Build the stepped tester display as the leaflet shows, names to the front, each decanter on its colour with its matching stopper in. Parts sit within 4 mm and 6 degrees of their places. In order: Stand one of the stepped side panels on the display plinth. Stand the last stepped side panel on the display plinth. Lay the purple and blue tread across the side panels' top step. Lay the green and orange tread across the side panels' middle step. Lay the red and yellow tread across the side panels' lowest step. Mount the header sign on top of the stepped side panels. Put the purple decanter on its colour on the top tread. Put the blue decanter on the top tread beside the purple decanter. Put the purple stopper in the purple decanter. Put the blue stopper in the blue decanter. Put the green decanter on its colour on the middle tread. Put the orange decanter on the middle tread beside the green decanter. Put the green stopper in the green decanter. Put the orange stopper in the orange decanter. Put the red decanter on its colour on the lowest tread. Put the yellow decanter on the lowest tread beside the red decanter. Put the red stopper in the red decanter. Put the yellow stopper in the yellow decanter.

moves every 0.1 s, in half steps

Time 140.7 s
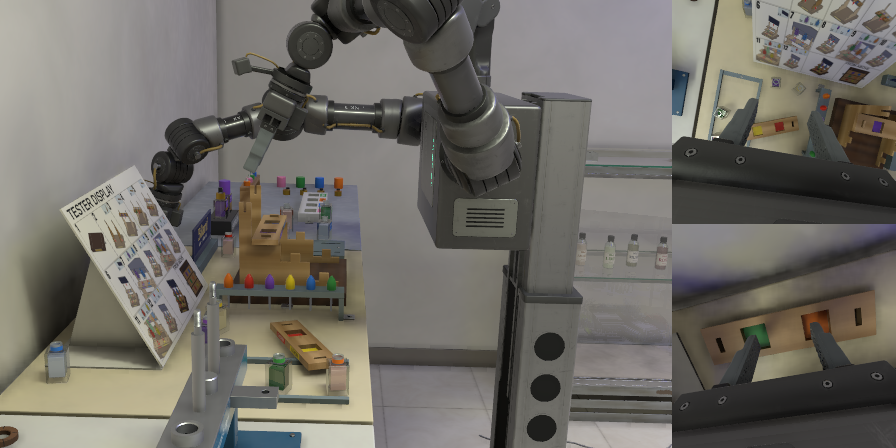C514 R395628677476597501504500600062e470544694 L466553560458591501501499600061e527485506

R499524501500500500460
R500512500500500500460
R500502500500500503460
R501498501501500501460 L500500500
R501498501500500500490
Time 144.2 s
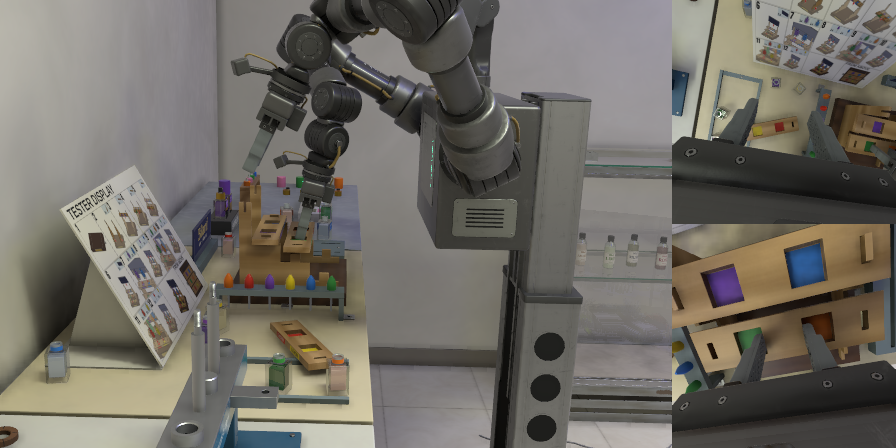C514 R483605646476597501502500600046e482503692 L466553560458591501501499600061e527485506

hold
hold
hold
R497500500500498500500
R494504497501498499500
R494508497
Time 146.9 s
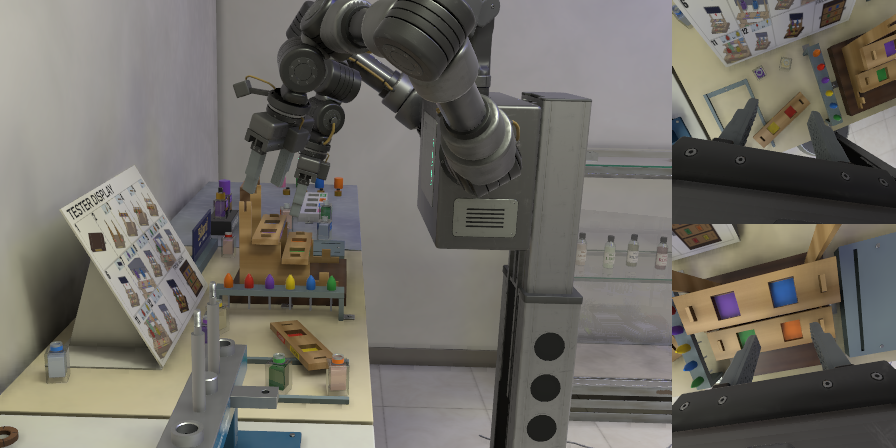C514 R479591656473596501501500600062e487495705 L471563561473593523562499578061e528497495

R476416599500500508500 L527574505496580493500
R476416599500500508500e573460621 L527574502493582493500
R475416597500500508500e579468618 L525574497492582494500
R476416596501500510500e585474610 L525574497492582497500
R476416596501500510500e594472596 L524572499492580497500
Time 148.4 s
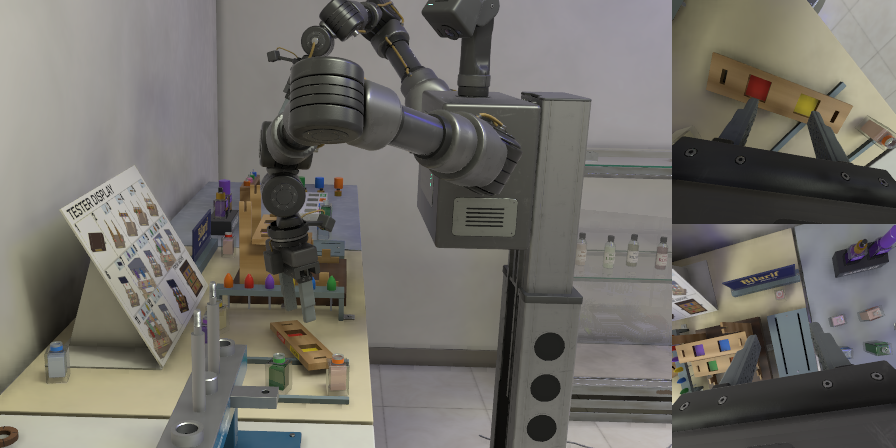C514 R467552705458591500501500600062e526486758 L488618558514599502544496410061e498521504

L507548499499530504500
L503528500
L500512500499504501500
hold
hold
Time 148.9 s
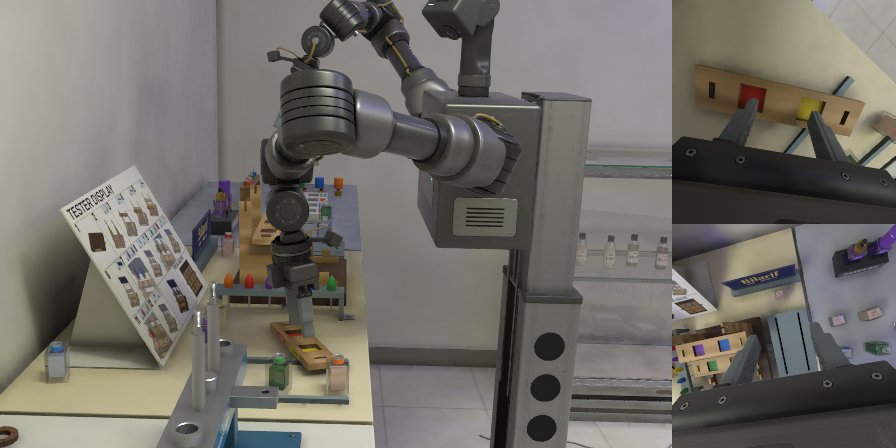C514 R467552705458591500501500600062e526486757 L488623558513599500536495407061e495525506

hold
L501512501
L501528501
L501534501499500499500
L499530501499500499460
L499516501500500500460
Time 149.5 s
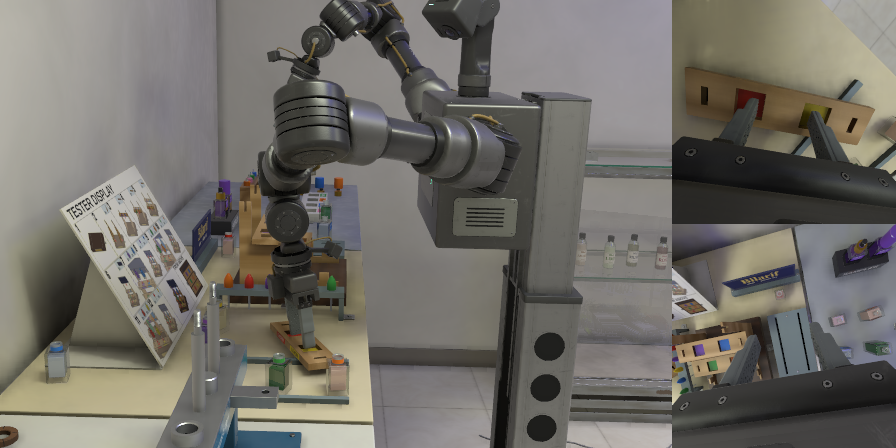C514 R467552705458591501501500600062e526486757 L489629558513599499536495407061e492529508

L500506500500500500460
L501500499500500500460
L501500499500500500490
L500500500500500500490
L500496500500500500490
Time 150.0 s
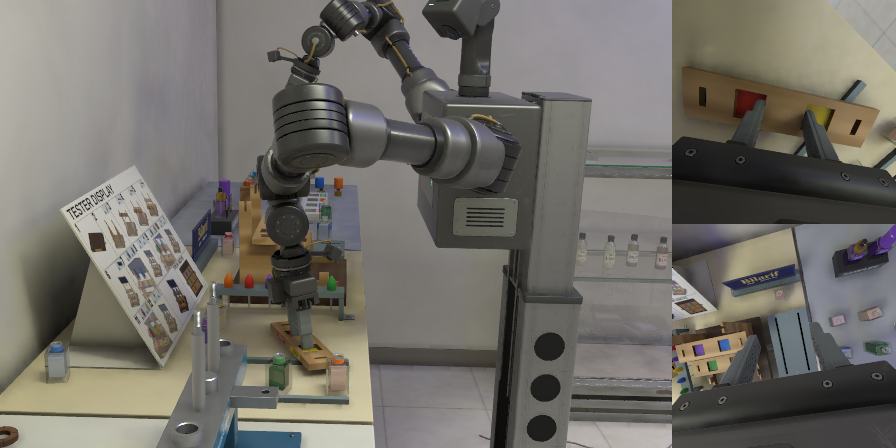C514 R467552705458591500501500600062e526486757 L489630558513599500536495407045e492530508

L500474503500498500500
L501446507500494500500
L505414523500482500500e518436504
L509396541500464500500e520422512
L511398565500444500500e511426523
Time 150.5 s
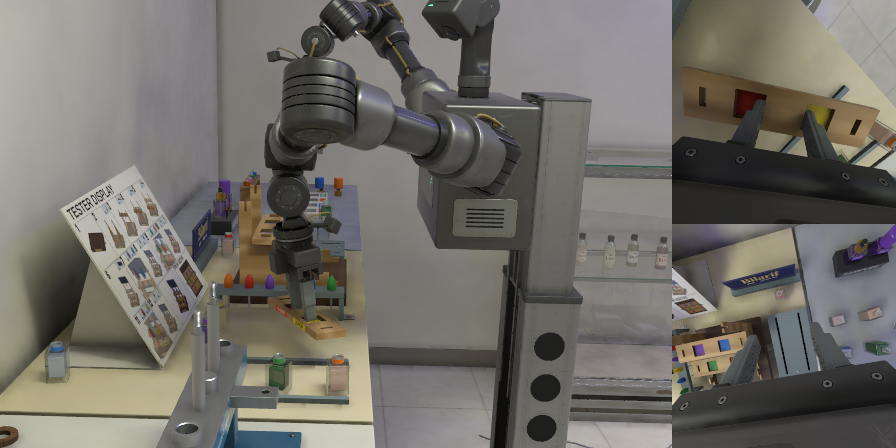C514 R467552705458591501501500600062e526487757 L489615562513599501547495412045e495519508

L512414581503430500500e504438533
L514438589503424500500e492452541
L514454589503420500500e487460549
L514468592503418500500e478466558
L512474589503420500500e478470566
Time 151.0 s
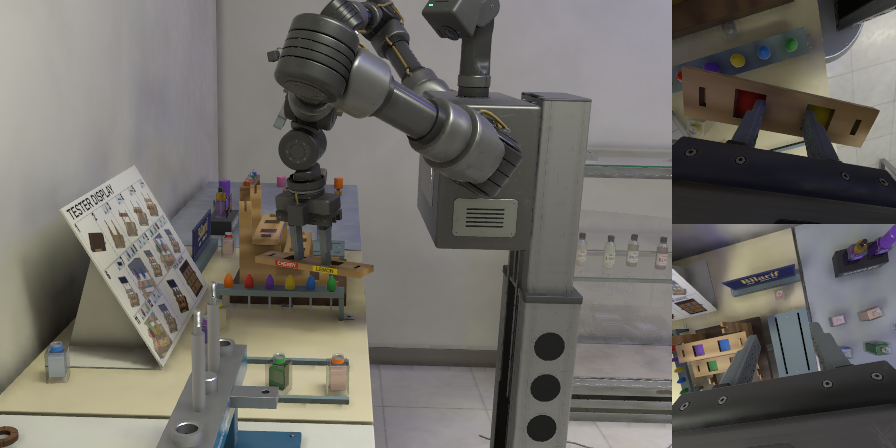C514 R467552705458591501501500600062e526486757 L492600583509599510590496457045e493506519

L513480591501420501500e475470575
L512484589501418501500e476468585
L514484589501418501500e480464595
L513484588501418501500e487460602
L513484588501420501500e493460607
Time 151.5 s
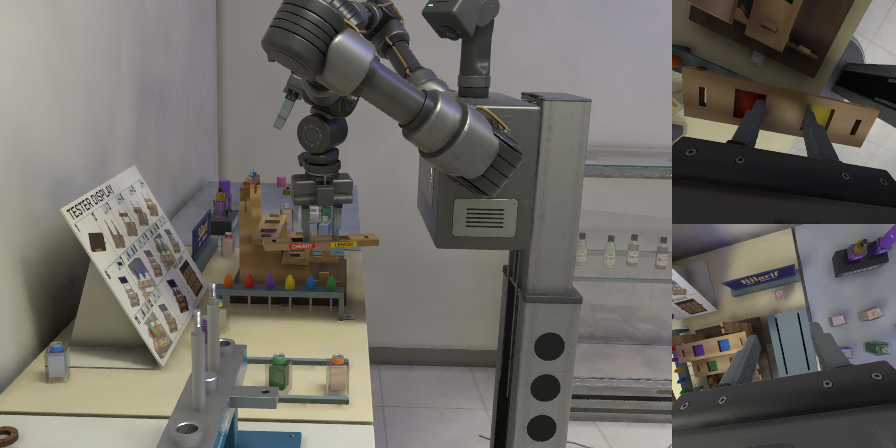C514 R467552705458591501501500600062e526486757 L496595605499599513597498524045e488498541

L512484586501420501500e500460615
L512488586501420501500e506464617
L512492586501418501500
L512498584499420501500
L512508584499420501500
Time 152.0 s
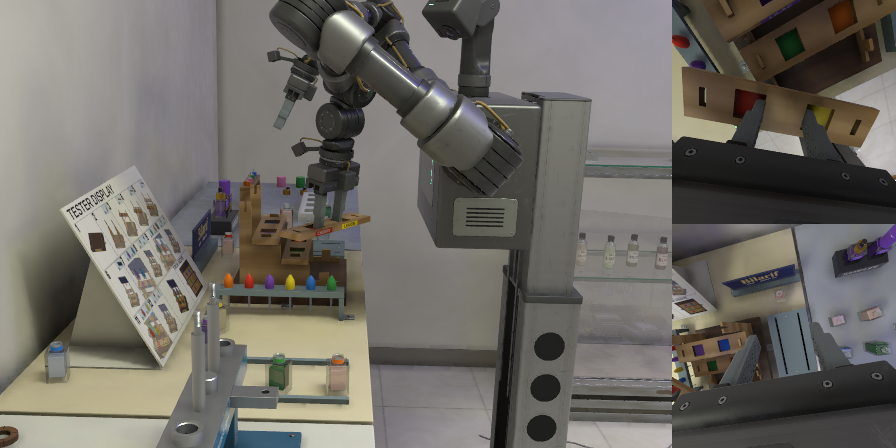C514 R467552705458591501501500600062e526486757 L498593626490599509560499580045e489490571

L509524584499420501500
L505544579501426501500e508528617
L499570565501438501500
L495586547500454500500
L494582525500474500500
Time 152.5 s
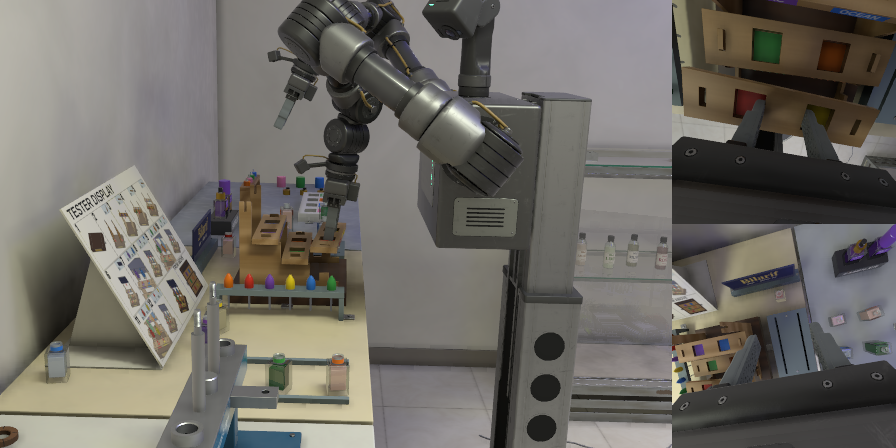C514 R467552705458591500501500600062e526486757 L499606644486599501507500600045e490499598

L493562510501488501500
L496532501
L499510499
L501500499
hold
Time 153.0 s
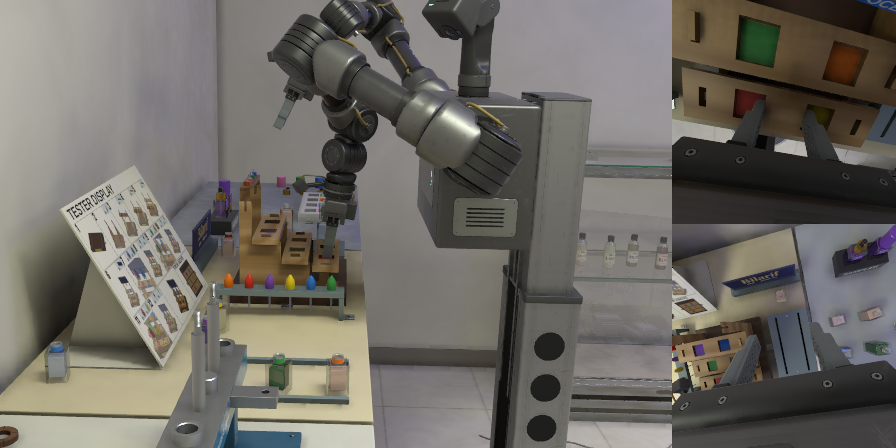C514 R467552705458591500501500600062e526486757 L498614645486599501502499600045e487506603

hold
L499502501499500499500
L497504503
L497508503
L497508503
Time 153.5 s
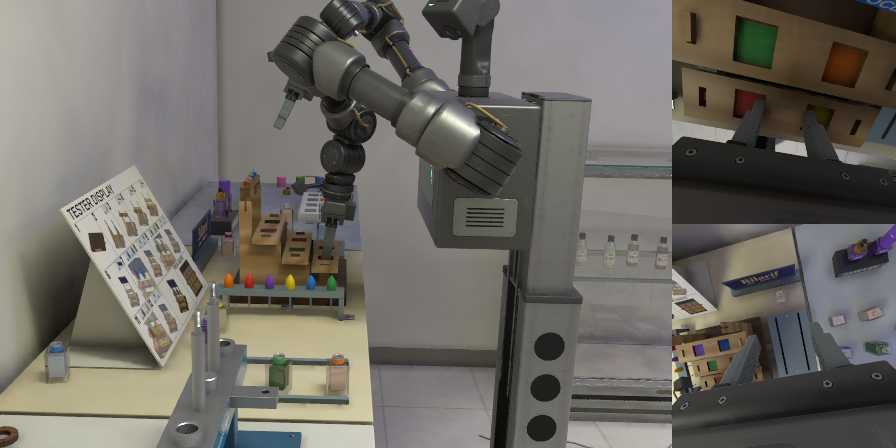C514 R467552705458591500501500600062e526486757 L498615646486599500502500600045e487507603

L499510501
L499510499
L500512497
L500512500
L500512500
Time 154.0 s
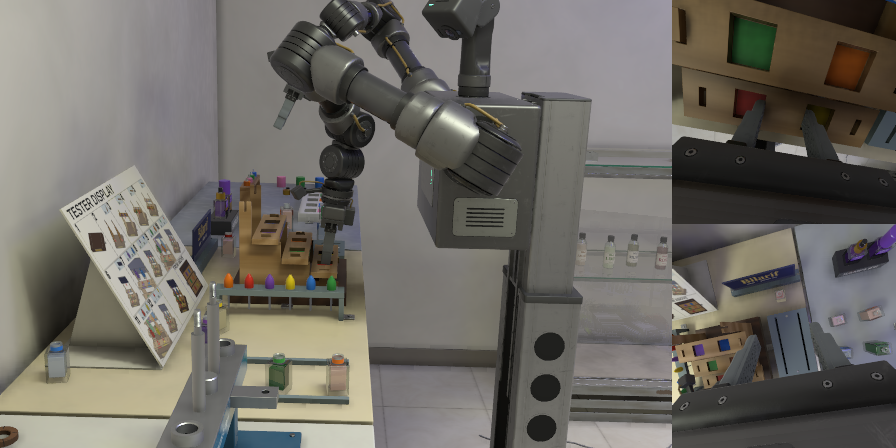C514 R467552705458591500501500600062e526486757 L498618646486599500502500600045e486509604

L500510500
L500510500
L500510500
L500508500
hold
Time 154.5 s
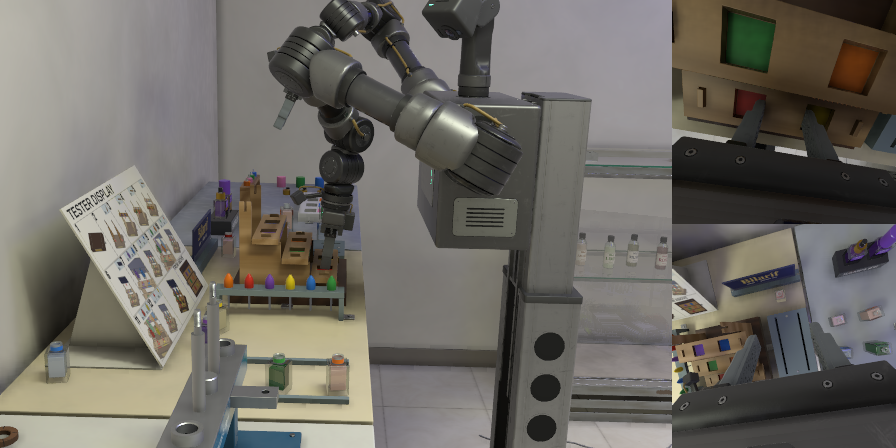C514 R467552705458591500501500600062e526486757 L497621646486599500502500600045e486511605

L501502499
L501500499499500499500
hold
hold
R494484497500494500500 L500502500500500500516
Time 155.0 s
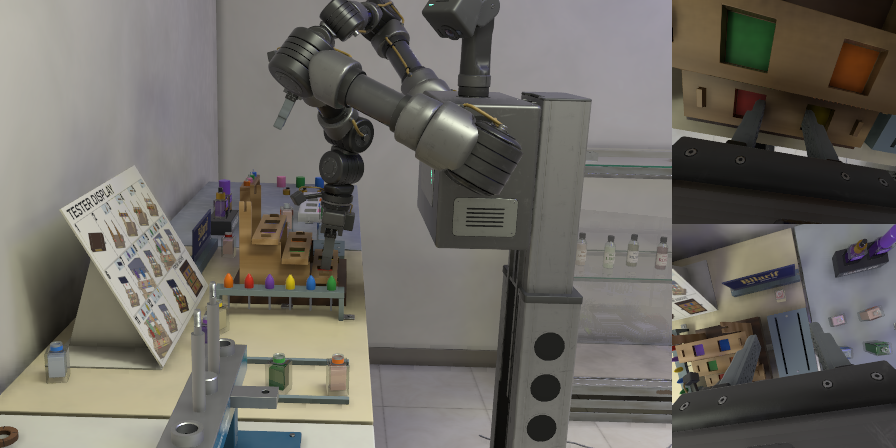C514 R467552705458591500501500600062e526486757 L498621646487599500502500600045e485511605

R487474493500488500500 L500498500
R472490483500474497500 L500478497e509476492
R458524474500458497466 L496450490e514454478
R440560464501440496500 L488426467500500503500
R426582458500430497500 L477416442500500506500
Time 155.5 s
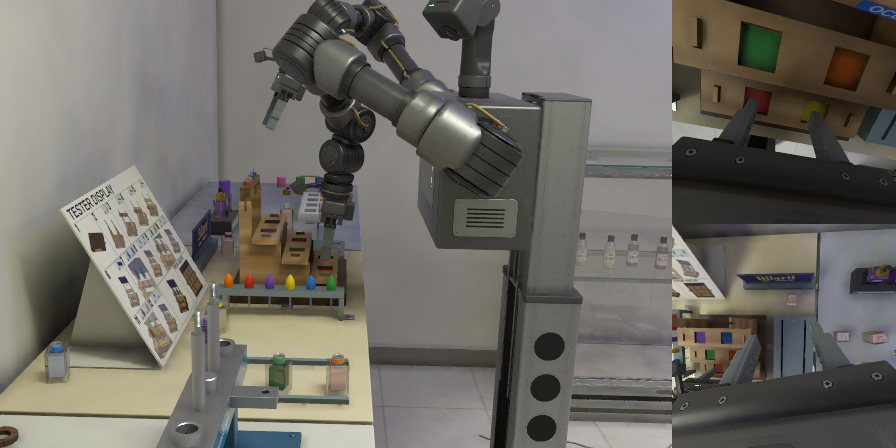C514 R459554700461592490474500596058e521490758 L497613644486599500502500600061e487504600

R419598454501422496500e422560492 L468416416500500508500
R419600451501420496500e421556479 L462420401500500508500
R421600451501420499500e418552465 L462424395500500508500
R423600452501420499500 L462424392500500511500
R424598457503420500500 L463426396500500511500
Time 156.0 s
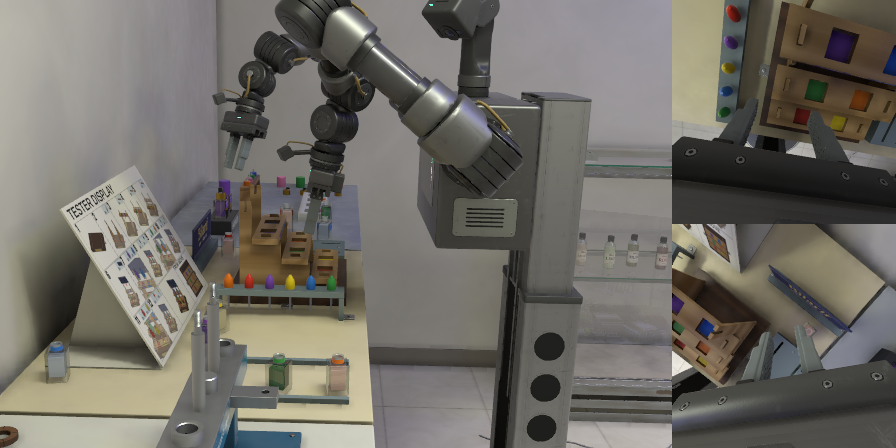C514 R440578689479593470420501560028e501504751 L488593620478598501502499600061e492487572

R423598458503420500500 L462424395498498510500e547454370
R427596460503424500500 L460424393498498510500e557460369
R434588464503434500500 L460424393500498511500e562470369
R456570475503454500500e446552430 L463426396500500511500e565482372
R478552486501474501500 L463424396498500510500e569492376
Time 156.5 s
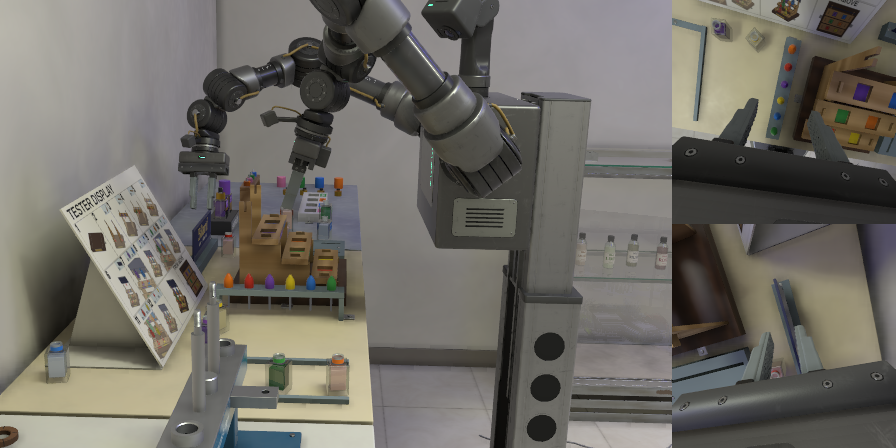C514 R423600680499594466400501506028e482516730 L478574595469595501501499600061e505479540

R494530497 L464424398498500510500e572500385
L463424399500498511500e572508393
L462424398500498511500e570512403
L464430401498498510500
L469442413498500510500
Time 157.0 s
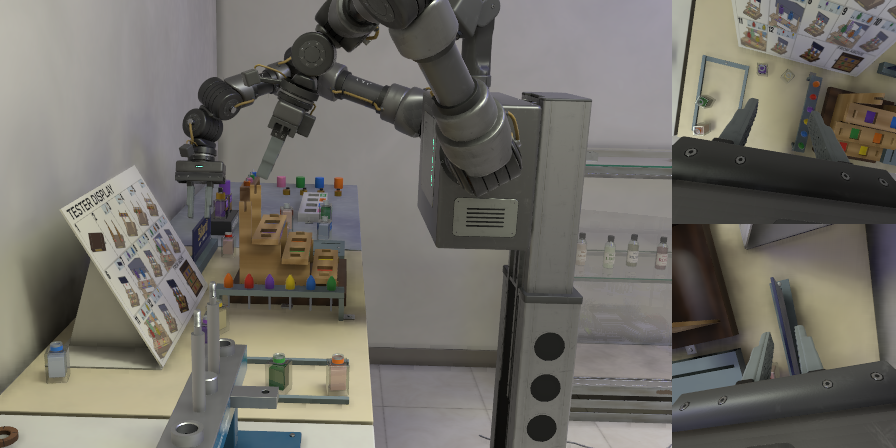C514 R422604680500594466400500502028e480519728 L470556569461592501501499600061e523481514

L475460435499500507500
L485484462
L492506483
hold
hold
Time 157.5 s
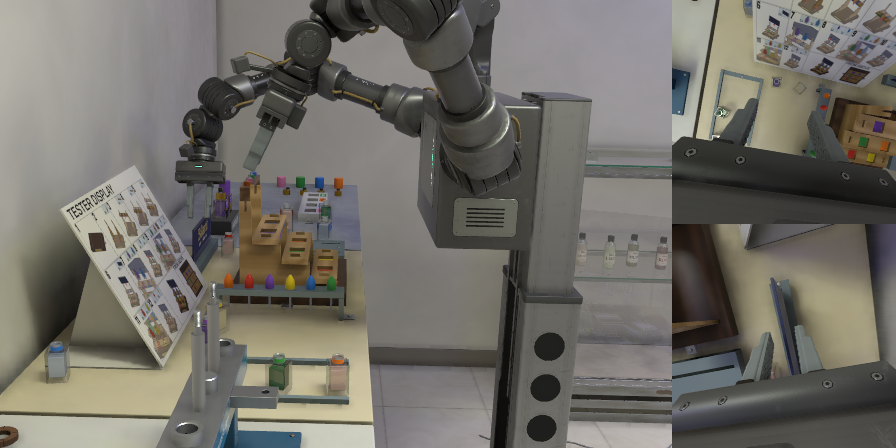C514 R422604680500594466400500502028e480519728 L466552560458591501501500600061e527485507

L500500500
hold
hold
hold
R500520500
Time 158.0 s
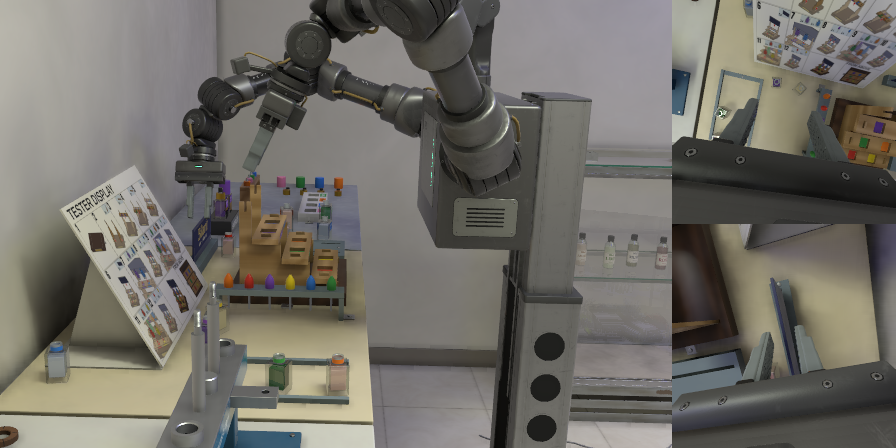C514 R422604680500594466400500502028e480519728 L466552560458591500501500600061e527485507

R501538499
R501548499500500503500
R500540500500500503472
R500524500
hold
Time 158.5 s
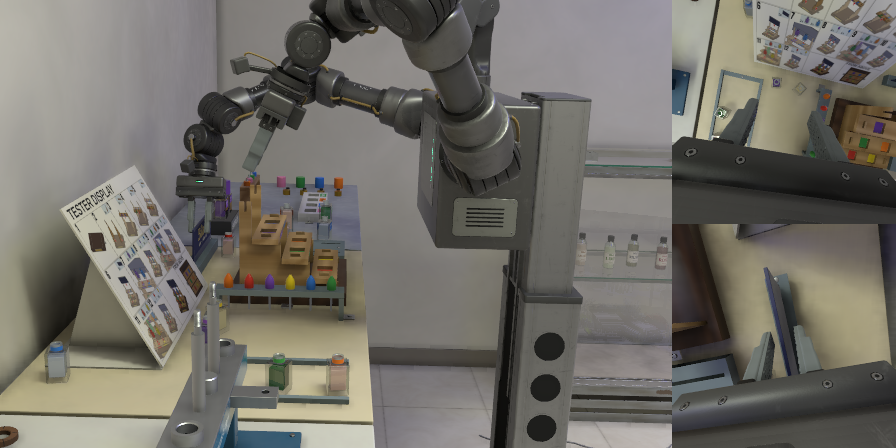C514 R422613679499594466400499502018e479525729 L466552560458591500501500600061e527485507

R501500499
hold
hold
R503496500
R503474500
R503444500
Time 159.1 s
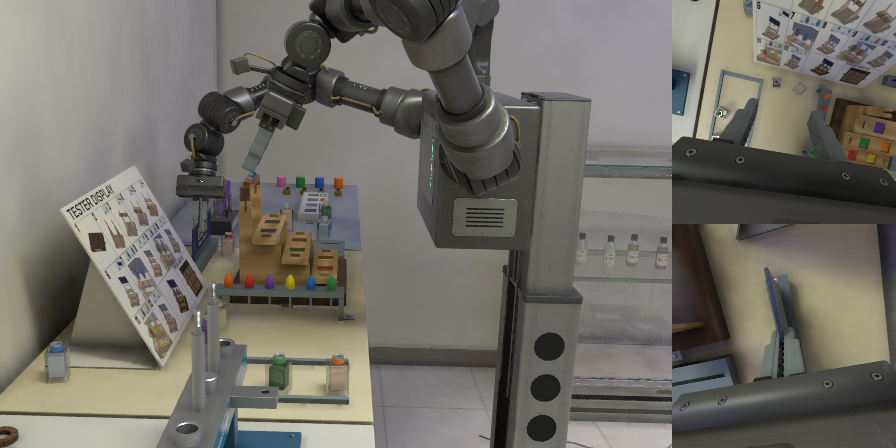C514 R422611679498594466400499502003e479524730 L466552560458591500501500600061e527485507

R506408494
R513384485
R524374468
R539380451
R552394433
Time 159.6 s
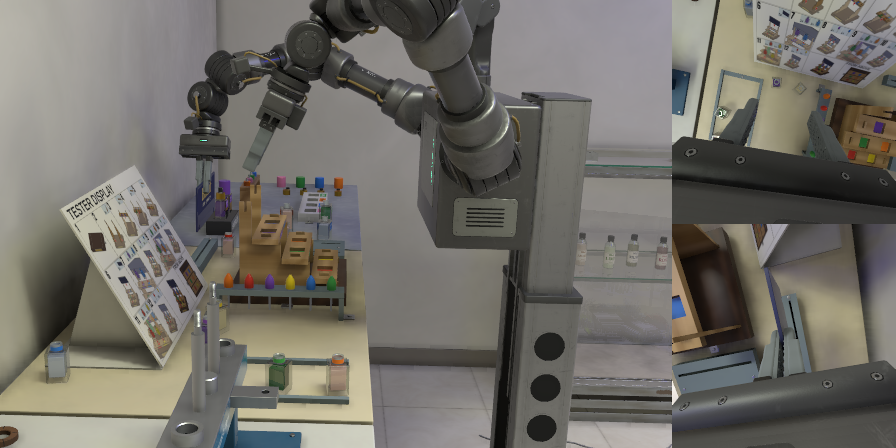C514 R427585674498594466400499502003e485508728 L466552560458591500501500600061e527485507

R562406420
R569424410
R575434405500498497500
R579442401
R578446402
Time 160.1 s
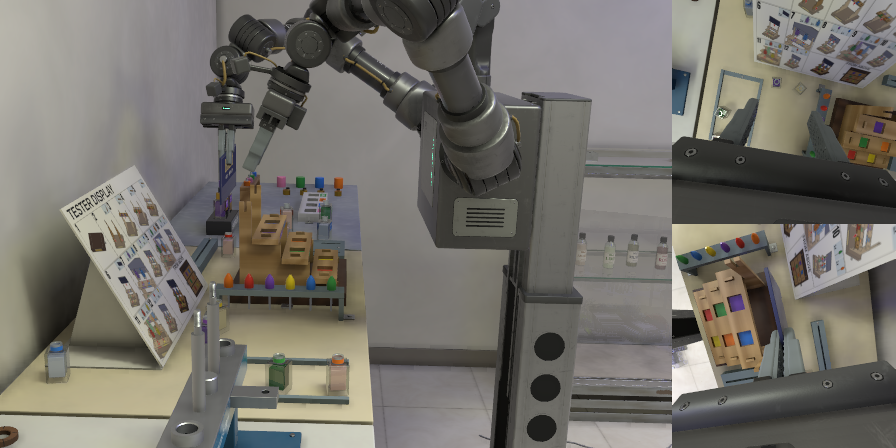C514 R444566652499594466400500501003e490496722 L466552560458591500501500600061e527485507

R569456413
R557464427499500499500
R539486454
R520504475
R506510492
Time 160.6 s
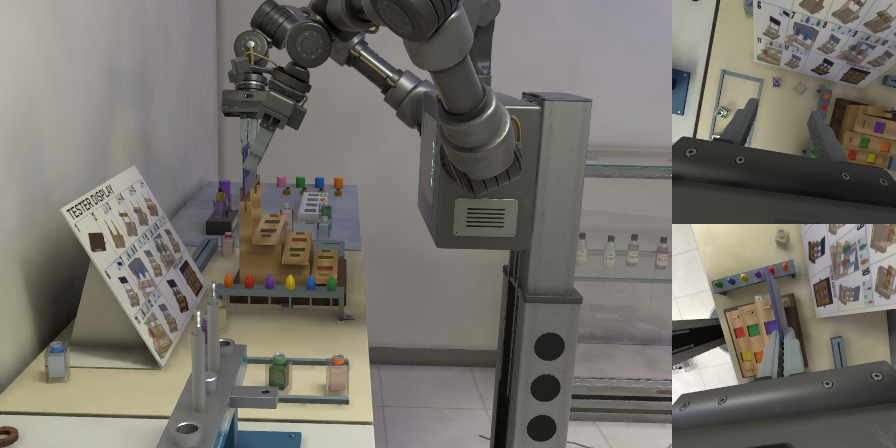C514 R457560636500594466400500501003e491492715 L466552560458591500501500600061e527485507

R501506499
hold
hold
hold
R499502501500500503500
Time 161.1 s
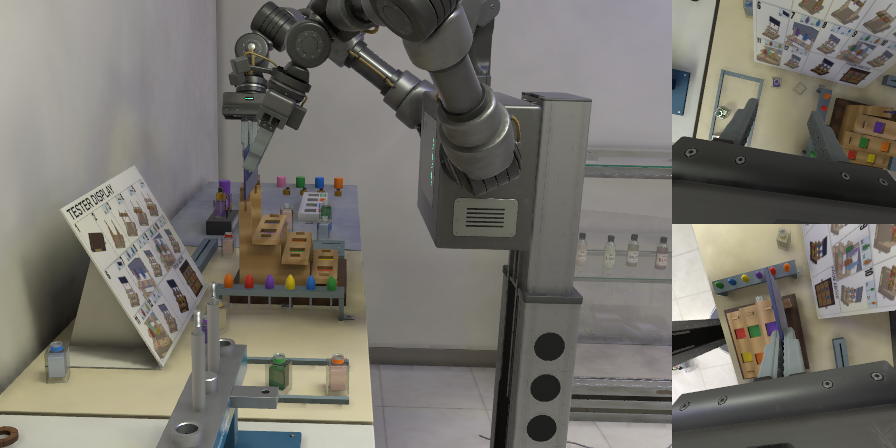C514 R457561636500594466400500501003e490493715 L466552560458591500501500600061e527485507

R499506501500502506500
R501510501499502507500
R504510501499500507500
R504510501500500508500
R503510500500500508500
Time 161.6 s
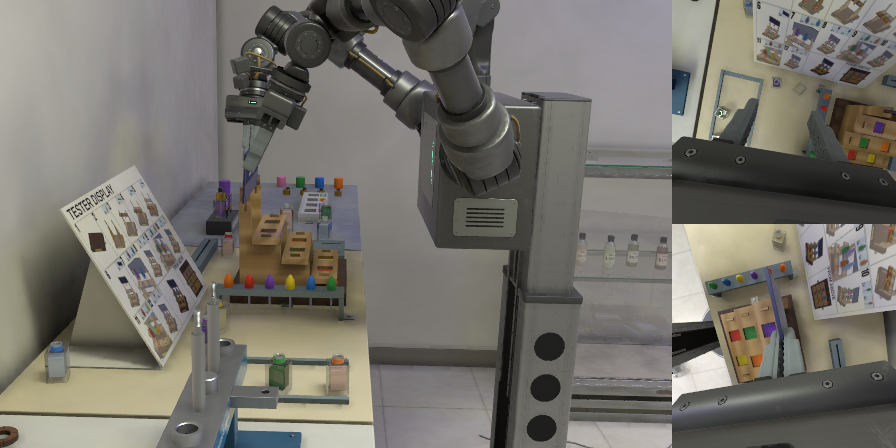C514 R457563636495594465400495502003e490494717 L466552560458591500501500600061e527485507

R504510499500500508500
R503510500501500507500
R503510500500500506500
R501508501500500503500
R503506500
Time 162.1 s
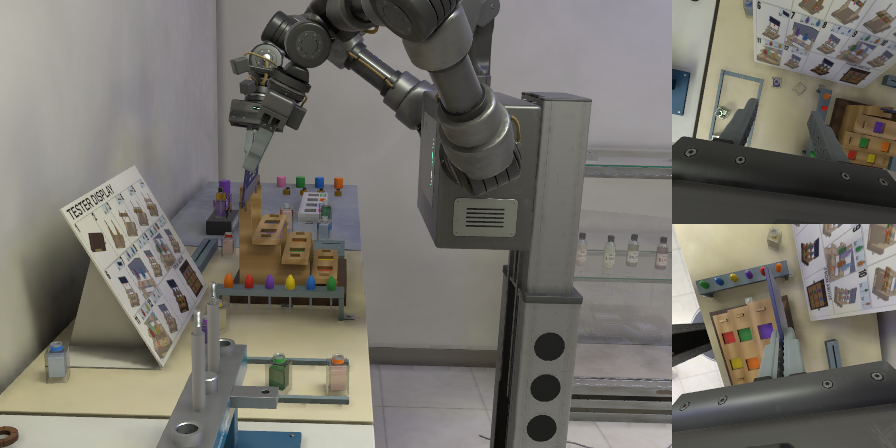C514 R458565636489593465401489502003e490494718 L466552560458591500501500600061e527485507

R503504500
R504504499
R506504500
R507504501
R506502500499500496500
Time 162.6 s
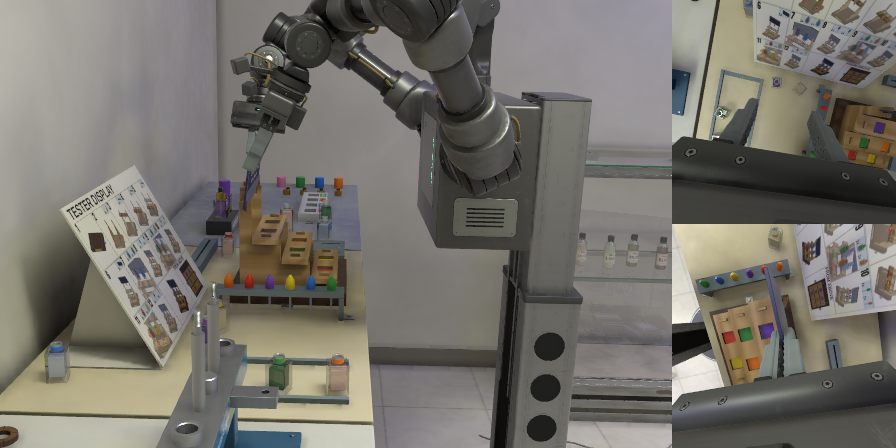C514 R458566636489593465401489502003e490494719 L466552560458591500501500600061e527485507

R503500500499500493500
R500502500500500489500
R497502500500500489500
R494504500500500489500
R494504500500500489500
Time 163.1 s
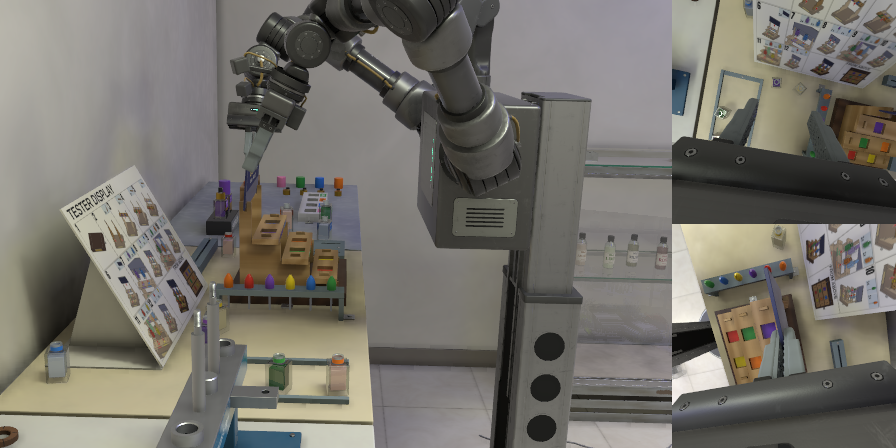C514 R457566636495594465400495502003e489496718 L466552560458591500501500600061e527485507

R493504501500500492500
R494506500500500494500
R497510500
R500512500
R501512501
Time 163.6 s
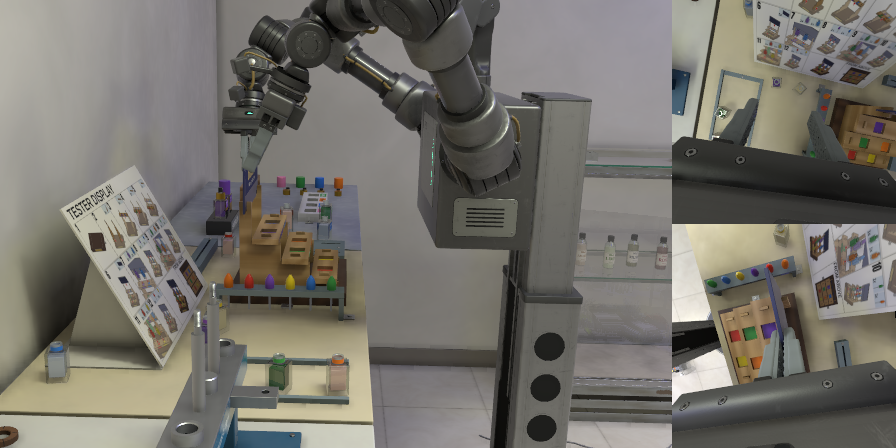C514 R456568636499594465400500502003e487497717 L466552560458591500501500600061e527485507

R501512501
R500510500e500500500
R500506500
hold
hold
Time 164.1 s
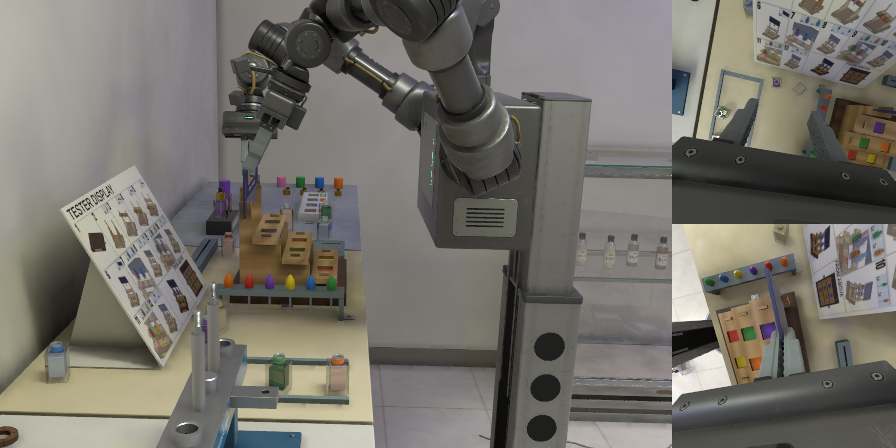C514 R457570636499594465400500502003e487498717 L466552560458591500501500600061e527485507

hold
R500502500500500500525 L489500500501498501500
R500498500 L473502495501496501500
R500480503500502500500 L452514491500492500500
R500456508500506500500 L439532489500488500486e459508521
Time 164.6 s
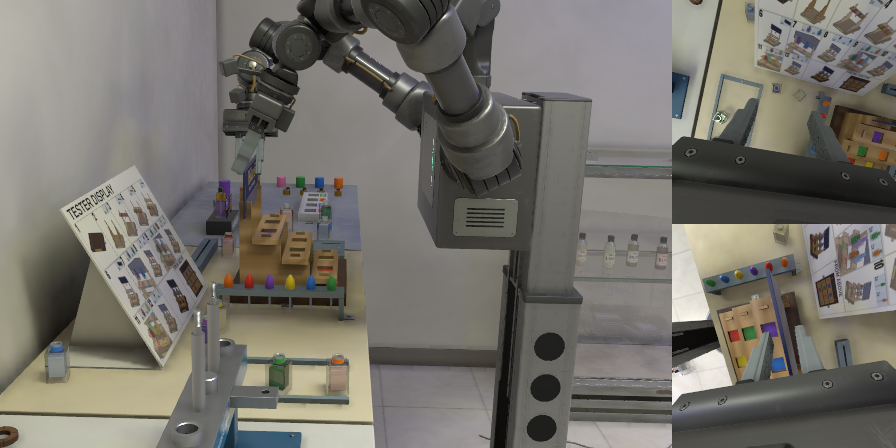C514 R457568637499594466400500503028e488497717 L460554559458591499497499600061e524486508

R502436528497520500500 L436556489499488501500
R508428551497536500534 L445576492499490501500
R513438579497552500500 L460596494499492501500
R516454596497564500500 L472610497
R516472608496570501500 L480622497501496501500e446558499
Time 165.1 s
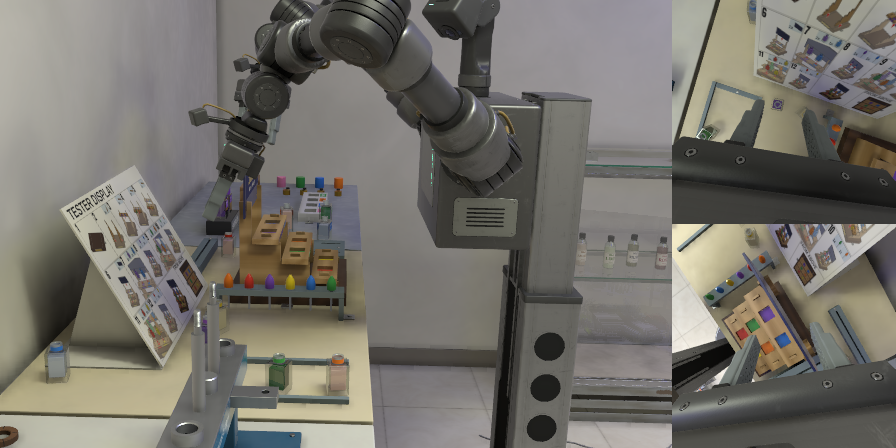C514 R459554653485593466409500541062e497491730 L448576557458591496490500599047e510494511

R517482609497572503500e560492584 L484626498e443572496
R517488609499572501500e560492573 L490624498500498500500e444586494
R517488609499572501500e559492563 L494620497e446588494
R517490609499572501500e560492556 L497612497e458576499
R518490611500572503500e569480545 L499602499e465574498
